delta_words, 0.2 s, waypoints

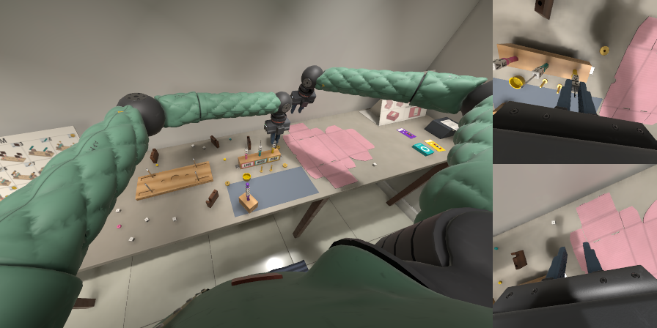R 268 487 796, -5 95 32, 99 0 14, 31. L 141 561 633, 0 100 0, 96 0 29, 13. Base. Head -17 49. Camera 694, 0 76 65, 100 0 0

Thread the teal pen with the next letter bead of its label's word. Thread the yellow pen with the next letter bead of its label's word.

R right 0 L down 2 tipaway 0 open 16 B500500500 E500500
